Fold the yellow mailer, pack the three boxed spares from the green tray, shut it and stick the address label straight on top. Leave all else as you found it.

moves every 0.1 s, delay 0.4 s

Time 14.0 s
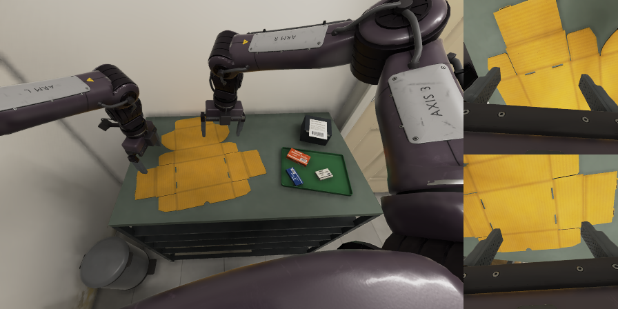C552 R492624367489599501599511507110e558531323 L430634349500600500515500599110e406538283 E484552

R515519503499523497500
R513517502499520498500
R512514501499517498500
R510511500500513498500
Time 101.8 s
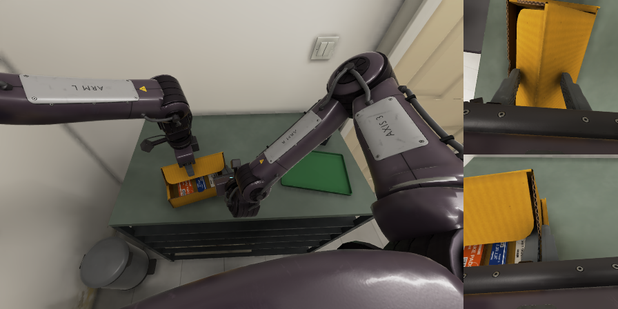C552 R494644345474550582595502530005e564551326 L465633339501600501467499594060e420530287 E484552

R544498514490504508500e570486457 L502511492513500504500
R541499514494506514500e570506445 L502514490516500505500
R539500514498507517500e561522439 L502515490517500506500e499503501
R539501515500508517500e546523441 L502516492517500506500e505506504
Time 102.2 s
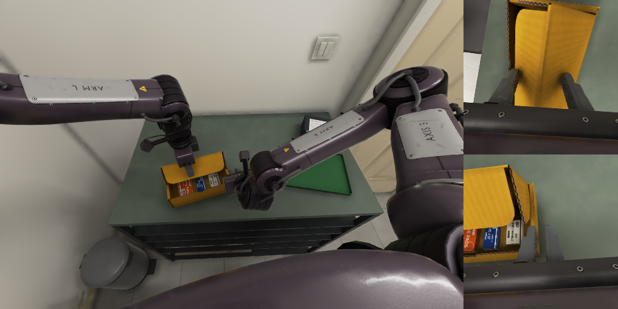C552 R504641341477567571595500531011e583552320 L464633339500600501466499594060e420530288 E484552

R539502516501509516500e532516449 L502516493517500505500e509508506
R537502516501508517500e521509458 L500517494517500505500e513510508
R537502515500508517500 L500516495515500505504
R537501514500508517500 L501507496503501502500
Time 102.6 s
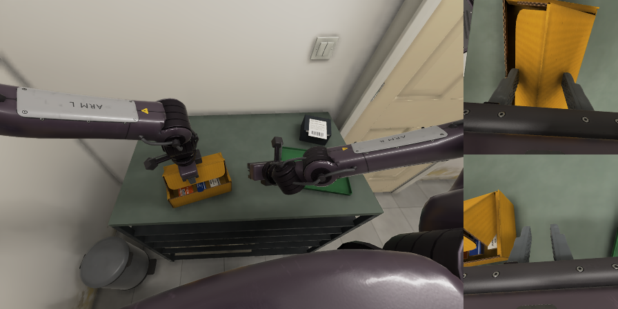C552 R524641348469568566595524520027e617555291 L465639336491596527468472590060e419531288 E484552

R537501514500508517500 L501497496489501497512
R536501514500508517500 L501495494482501495500
R536501514500508517500e502497496 L501498493482501494500
R537501514500508516500e501497501 L501505493486500495500
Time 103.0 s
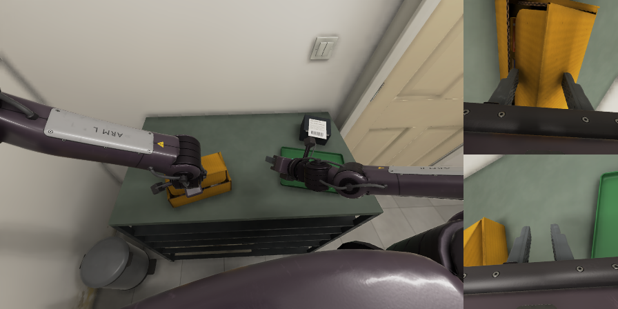C552 R539642355462560570589545510027e623557278 L466645334485587547471450582060e423534290 E484552

R537501514500508516500 L502513492490500497500
R537502514500509517500 L502517493492500497500
R537501514500509517500 L501514495492500497500
R537501514500508517500 L500512497494500498500
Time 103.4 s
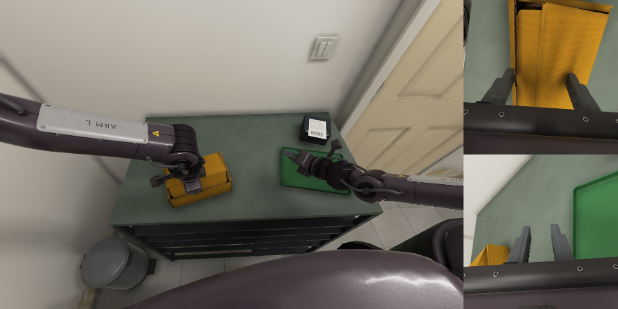C552 R558643362456548576573569499027e626556270 L467645332492596526469473591072e419534289 E484552

R538501515501508517500e495508516 L499511498
R538501514500508517500e494512516 L499507498e503504503
R538500514500509517500e493514515 L499503498e503499501
R538502514500509517500
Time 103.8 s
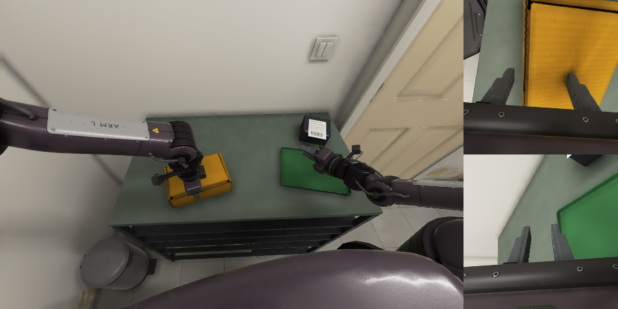C552 R574644369455537581552585490027e625557273 L468651330495599514469485594072e419539290 E484552

R536502515500508516500
R529506515500507513500
R519512513500505510500
R508510508500503505500
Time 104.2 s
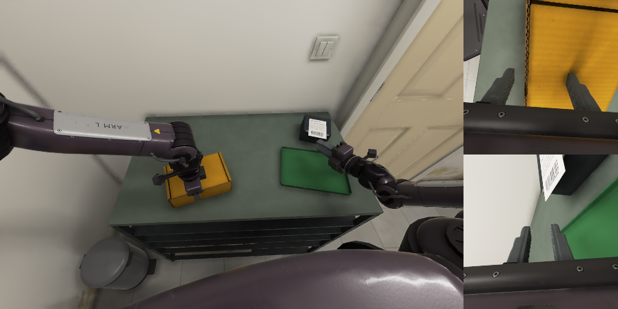C552 R589644375457527586530594486027e623560278 L468652330496599514469486594072e419538290 E484552

hold
hold
hold
hold
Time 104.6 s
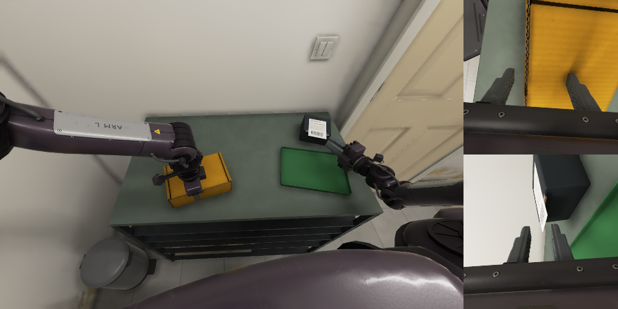C552 R602648382460518590508598484027e617571286 L467652330495599514469485594072e419538290 E484552

hold
hold
R498498500
hold
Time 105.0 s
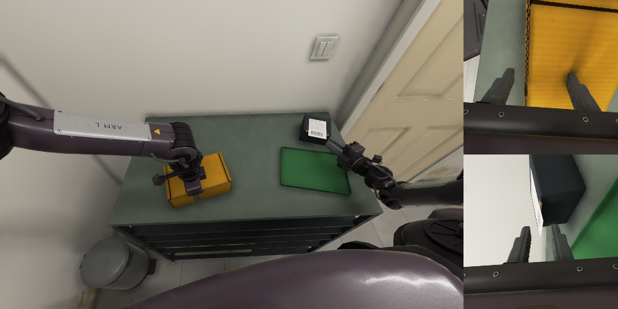C552 R603649382461518590508598484027e617571286 L468652330496599514469485594072e419538290 E484552

R499498499
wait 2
R495501509
R490502519
R489503521
R491502516
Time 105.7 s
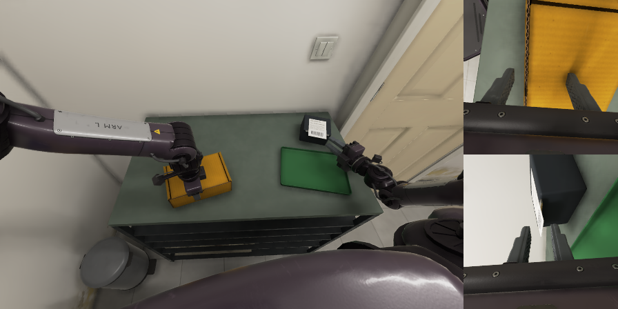C552 R603648382461518590508598484027e617570286 L468652330496599514469485594072e419538290 E484552

R495501508
hold
hold
R499498498500500501473
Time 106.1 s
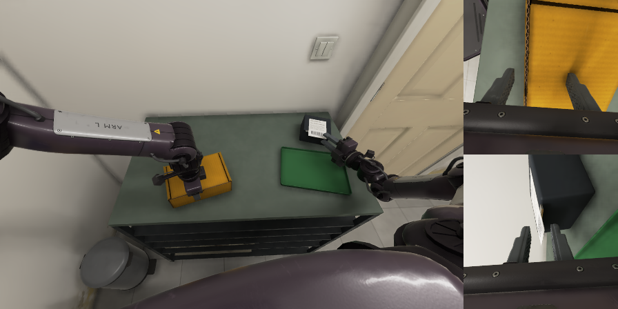C552 R599650390461518590508598484027e614573289 L468652330496599514469486594072e419538290 E484552

hold
R499499499
hold
hold
hold
